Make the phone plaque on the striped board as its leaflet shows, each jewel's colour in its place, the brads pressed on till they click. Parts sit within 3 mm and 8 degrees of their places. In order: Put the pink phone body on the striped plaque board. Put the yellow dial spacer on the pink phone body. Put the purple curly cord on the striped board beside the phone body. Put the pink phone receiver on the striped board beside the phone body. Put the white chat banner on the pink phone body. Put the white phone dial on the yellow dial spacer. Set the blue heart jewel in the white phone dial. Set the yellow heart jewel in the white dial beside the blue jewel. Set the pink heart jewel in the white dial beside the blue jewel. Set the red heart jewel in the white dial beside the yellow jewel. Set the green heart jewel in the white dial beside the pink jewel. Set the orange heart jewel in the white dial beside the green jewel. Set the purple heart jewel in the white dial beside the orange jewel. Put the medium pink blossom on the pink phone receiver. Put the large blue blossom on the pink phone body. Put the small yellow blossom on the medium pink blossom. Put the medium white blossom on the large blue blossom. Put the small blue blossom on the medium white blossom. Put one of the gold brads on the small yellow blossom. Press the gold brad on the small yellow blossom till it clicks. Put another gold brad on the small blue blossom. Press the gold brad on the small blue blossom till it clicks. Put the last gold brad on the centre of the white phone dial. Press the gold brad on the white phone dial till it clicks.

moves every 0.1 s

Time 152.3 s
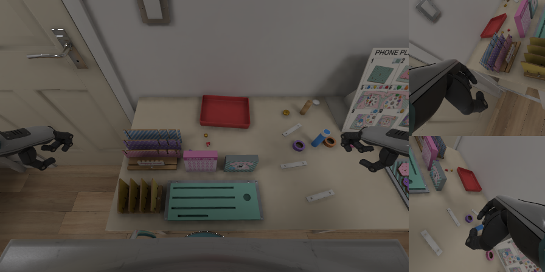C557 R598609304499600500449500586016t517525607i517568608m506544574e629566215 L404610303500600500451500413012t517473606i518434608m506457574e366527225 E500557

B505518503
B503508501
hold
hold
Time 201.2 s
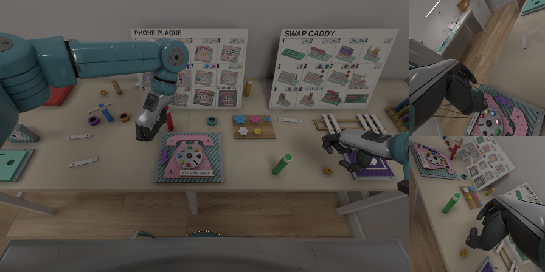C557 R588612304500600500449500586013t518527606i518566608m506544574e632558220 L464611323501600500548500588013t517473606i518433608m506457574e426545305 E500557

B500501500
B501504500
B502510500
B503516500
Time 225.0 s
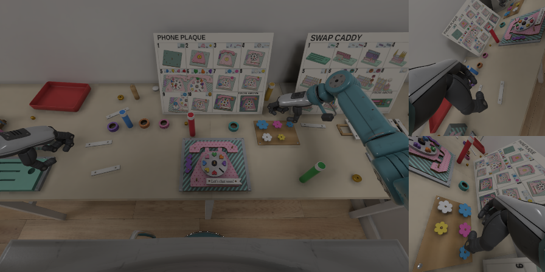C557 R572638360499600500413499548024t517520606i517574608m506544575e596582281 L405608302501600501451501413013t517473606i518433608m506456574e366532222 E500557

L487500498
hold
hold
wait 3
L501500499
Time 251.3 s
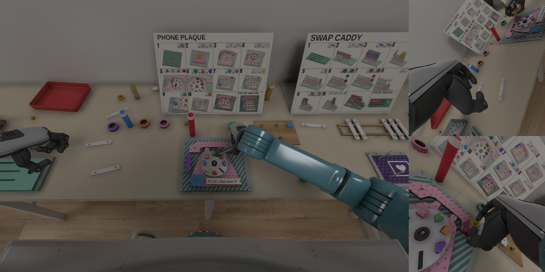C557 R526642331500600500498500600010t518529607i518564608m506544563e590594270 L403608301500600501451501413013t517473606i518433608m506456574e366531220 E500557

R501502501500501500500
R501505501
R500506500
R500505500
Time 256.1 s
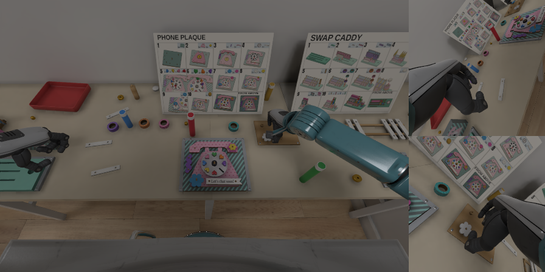C557 R560640344500600500498500600024t516520606i516574608m506544574e610582266 L403608301500600501451501413013t517473606i518433608m506456574e366531220 E500557

R499518500
R499517500
R500515500
R500512499
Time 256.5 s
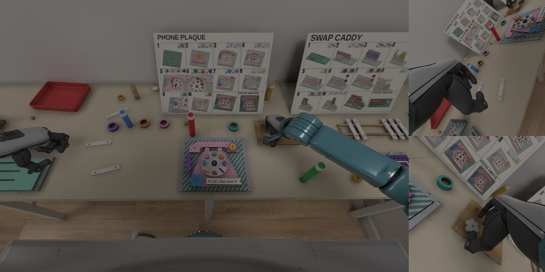C557 R560646344500600500498500600024t516520606i516574608m506544574e608585265 L403608301500600501451501413013t517473606i518433608m506456574e366531220 E500557

R500509499
R500506500
R500503500
R500502500
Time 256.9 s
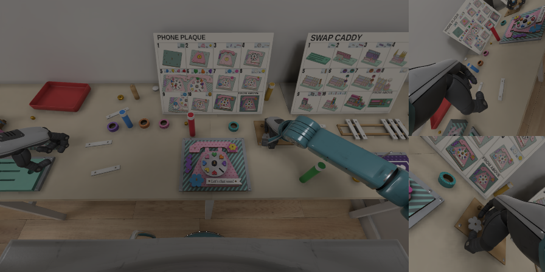C557 R560649344500600500498500600024t516520606i516574608m506544574e607586264 L403608301500600501451501413013t517473606i518433608m506456574e366531220 E500557

hold
hold
Rt500503500i500497500
Rt501505500i501495500
Ri501495500
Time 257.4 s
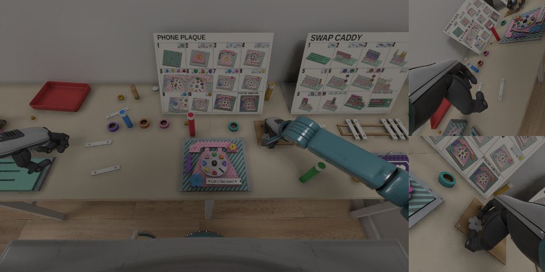C557 R560650344500600500498500600019t517523606i517571608m506544574e607586264 L403608301500600501451501413013t517473606i518433608m506456574e366531220 E500557

Ri501495500
Rt500502500i500495500
Rt500499500i500499500
Rt499501499i500497498m500500497
Rt500503499i501496498
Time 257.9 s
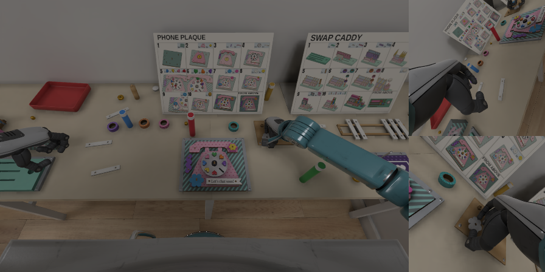C557 R560649344500600500498500600018t517523607i517568608m506544574e607586264 L403608301500600501451501413013t517473606i518433608m506456574e366531220 E500557

Rt500502499i500498499m500500497
Rt500504499i500496499m500500497
Rt500505498i501495498m500500497
Ri501494498m500500497
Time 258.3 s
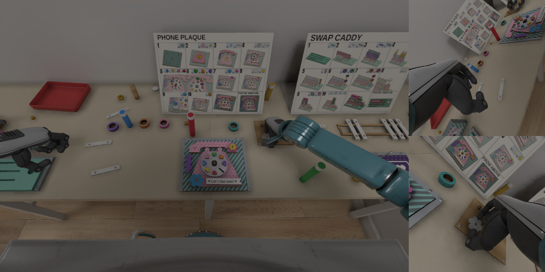C557 R560649344500600500498500600017t517524607i517568608m506544570e607586264 L403608301500600501451501413013t517473606i518433608m506456574e366531220 E500557

Rm500500497
R500500500
R500495500m500500497
R499490500
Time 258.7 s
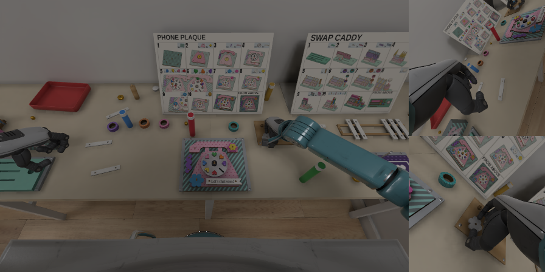C557 R560649344500600500498500600017t517524607i517568608m506544566e607586264 L403608301500600501451501413013t517473606i518433608m506456574e366531220 E500557

R495482497500498500500m500500497
R488478493500494500500
R477480486500489500500e506493503
R467486479500485500500m500501499e502496503
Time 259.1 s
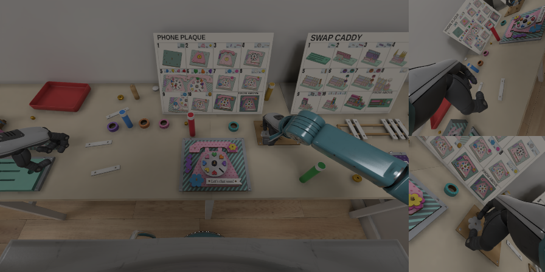C557 R555641340500600500490500599017t517524607i517568608m506544564e610583265 L403608301500600501451501413013t517473606i518433608m506456574e366531220 E500557

R461490475500483500500
R457492473499481500500
R456495472499481500500
R457496473500481500500
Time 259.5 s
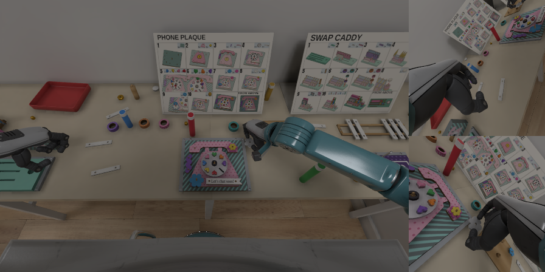C557 R537637329501600500464500593018t517524607i517568608m506545563e608585266 L403608301500600501451501413013t517473606i518433608m506456574e366531220 E500557

R457497473500480501500
R456498473499480501500
R456499473499481500500e483506512
R456500473500481500500e481506513
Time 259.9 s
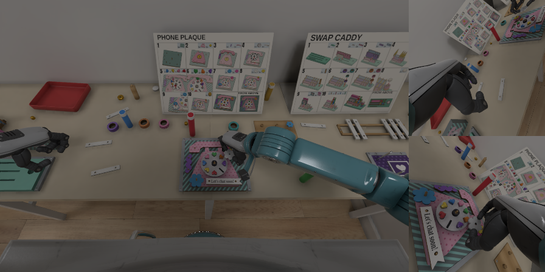C557 R519636317500600500439500579018t517524607i517568608m506545563e601588270 L403608301500600501451501413013t517473606i518433608m506456574e366531220 E500557

R457501473500480500500
R458502473500481500500
R462504476500483500500
R467506479500485501500
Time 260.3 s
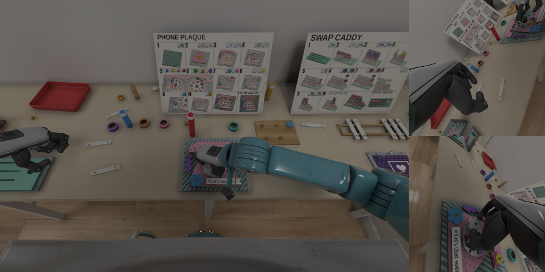C557 R501637306501600501419500559018t517524607i517568608m506545563e591591274 L403608301500600501451501413013t517473606i518433608m506456574e366531220 E500557

R476510485499489501500
R485512490499493500500
R493508495500497500500
R498503498
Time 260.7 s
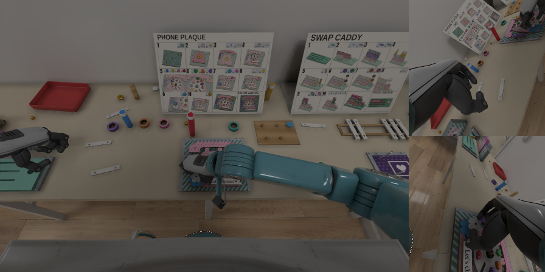C557 R494641301500600500413500549018t517524607i517568608m506545563e586593275 L403608301500600501451501413013t517473606i518433608m506456574e366531220 E500557

hold
hold
R500501501
R500503501
R500505500
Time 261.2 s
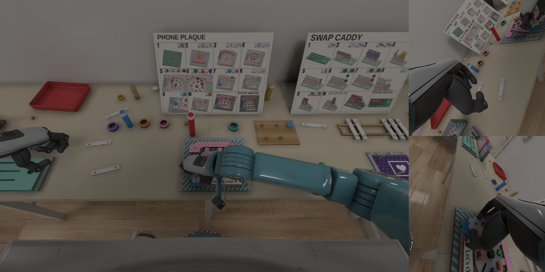C557 R494642301500600500413500550018t517524607i517568608m506545563e586593275 L403608301500600501451501413013t517473606i518433608m506456574e366531220 E500557

R500505500
R500505500
R500504500
R500504499
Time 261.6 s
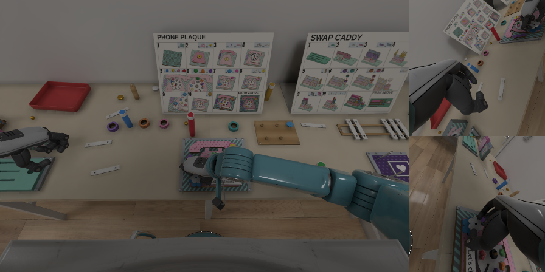C557 R494644301500600500413500550018t517524607i517568608m506545563e586594274 L403608301500600501451501413013t517473606i518433608m506456574e366531220 E500557

R500506500
R499507500
R499506500
R500505500
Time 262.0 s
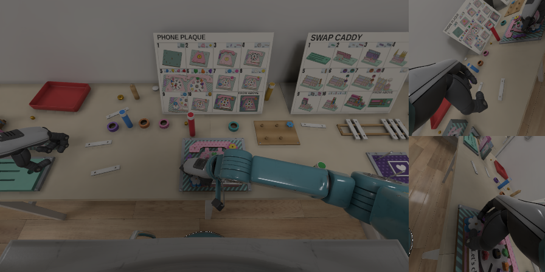C557 R494646301500600500413500550018t517524607i517568608m506545563e586594273 L403608301500600501451501413013t517473606i518433608m506456574e366531220 E500557

R500504500
hold
hold
hold
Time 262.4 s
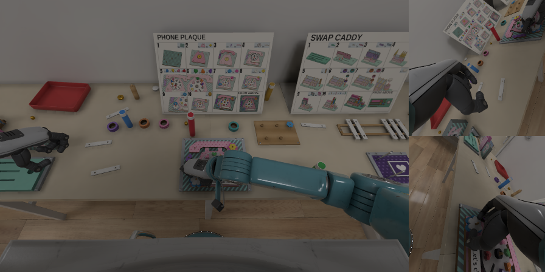C557 R494647301500600500413500550018t517524607i517568608m506545563e586594273 L403608301500600501451501413013t517473606i518433608m506456574e366531220 E500557

Rt500502499i500497499
Rt499500500i500499500
Rt500499500i500501500
Rt500498500i500502500
Rt500497500i500503500
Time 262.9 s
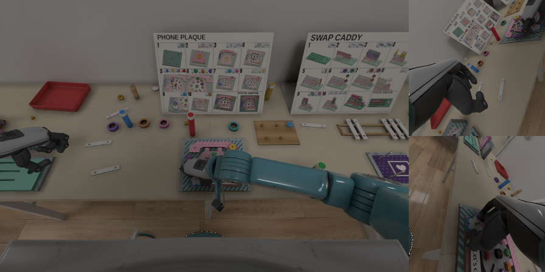C557 R494647301500600500413500550019t517523607i517569608m506545563e586594273 L403608301500600501451501413013t517473606i518433608m506456574e366531220 E500557

Rt500496501i500504500
Rt500496500
hold
R500498500t499497500
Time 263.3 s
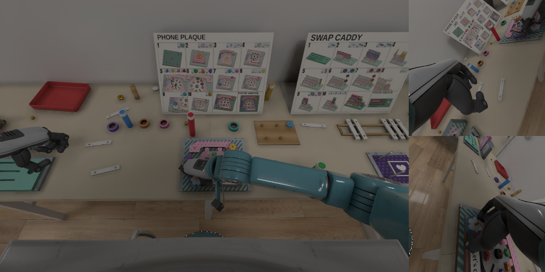C557 R494647301500600500413500550025t517519606i517573608m506545563e586594273 L403608301500600501451501413013t517473606i518433608m506456574e366531220 E500557

R500494500
R504487503500501500500t500505500i500497500m500499511
R510481506500503500500t500503499i500497499
R519480511500506500500t500502500i500498500
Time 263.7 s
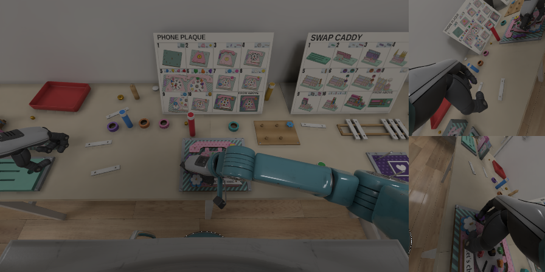C557 R496642302500600500414500551021t516521607i517571608m506543571e588593274 L403608301500600501451501413013t517473606i518433608m506456574e366531220 E500557

R530484519500510500500t500499500
R539488525500513500500t500501500i500498500e528485497
R545491527500514500500i500499500m500500501
R547493529500515500500i500498499
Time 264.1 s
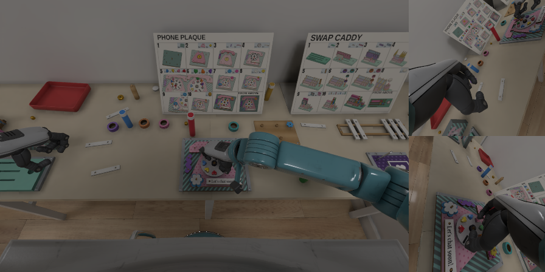C557 R511636312500600501424500565020t516522606i517569608m506544574e599587273 L403608301500600501451501413013t517473606i518433608m506456574e366531220 E500557

R547495529500515500500t501502500i500501500
R546496529500515500500
R547497529500515500500t500501500
R547498529500515500500
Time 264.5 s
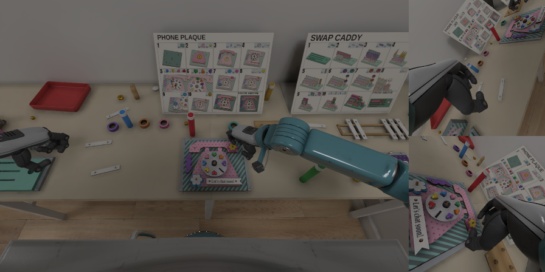C557 R531634325500600500441500581019t517524606i517570608m506544574e609582269 L403608301500600501451501413013t517473606i518433608m506456574e366531220 E500557

R547498529500515500500
R547498529500516500500
R547498529500516500500e512487497
R547499529500515500500
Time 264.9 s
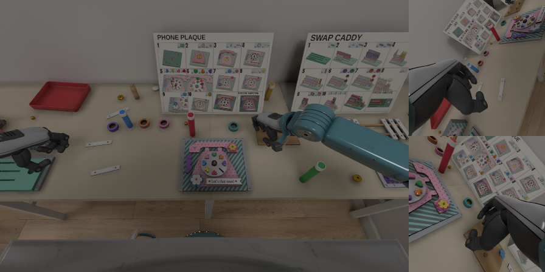C557 R551634337499600500461500592019t517524606i517570608m506544574e615576267 L403608301500600501451501413013t517473606i518433608m506456574e366531220 E500557

R547500529500515499500
R547501529500515499500
R546502529501515500500
R544503527501514500500
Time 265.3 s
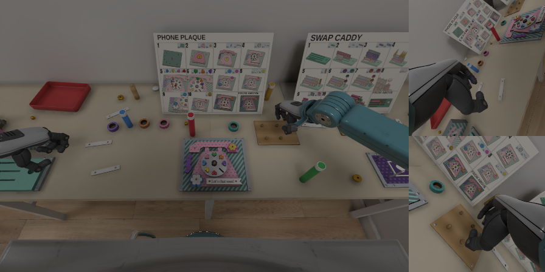C557 R571634350500600500482500598019t517524606i517570608m506544574e617573267 L403609301500600501451501413013t517473606i518433608m506456574e366531220 E500557

R539505523500513500500
R530507519500510500500
R521510513500507499500
R513509508501504499500
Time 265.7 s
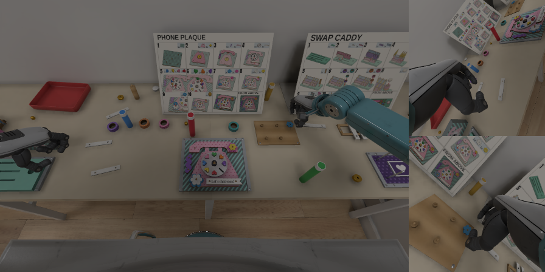C557 R584637358499600499497501600019t517524606i517570608m506544574e615574269 L403608301500600501451501413013t517473606i518433608m506456574e366531220 E500557

R505505503
hold
hold
hold
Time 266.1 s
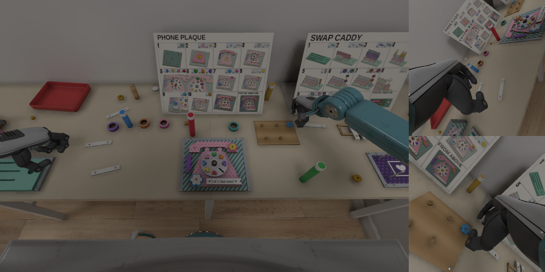C557 R586638359500600500498500600019t517524606i517570608m506544574e614574269 L403608301500600501451501413013t517473606i518433608m506456574e366531220 E500557

R500507501
R500514501
R500518501
R500518500
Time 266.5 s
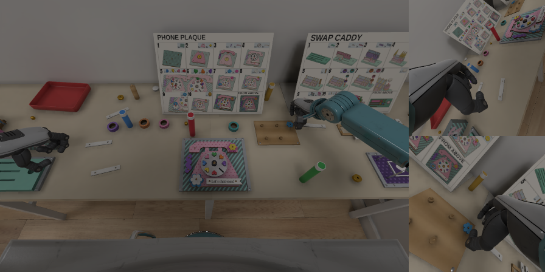C557 R586643359500600500498500600019t517524606i517570608m506544574e613576270 L403609301500600501451501413013t517473606i518433608m506456574e366531220 E500557

R500516499
R500512499
R499508500
R500506501
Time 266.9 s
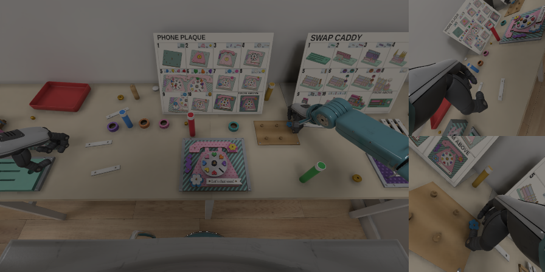C557 R585648359500600500498500600019t517524606i517570608m506544574e611578270 L403608301500600501451501413013t517473606i518433608m506456574e366531220 E500557

R500504500
hold
R500500500
hold
Rt501505500i501495500
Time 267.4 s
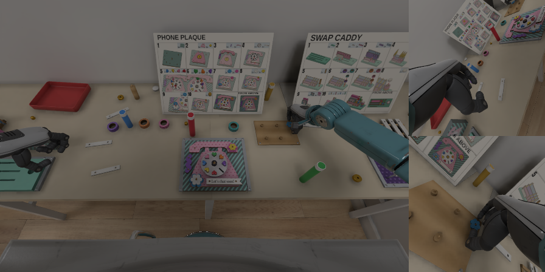C557 R586649359500600500498500600019t517524606i517570608m506544574e610579270 L403608301500600501451501413013t517473606i518433608m506456574e366531220 E500557

hold
Ri500495500
Ri500495500
Rt500501500i500495500
